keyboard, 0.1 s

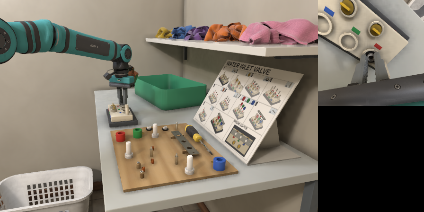R -173 308 1130, 0 100 0, -91 0 42, 15. Camera 376, 0 28 96, 100 1 0

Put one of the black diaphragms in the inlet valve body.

> a1 z11
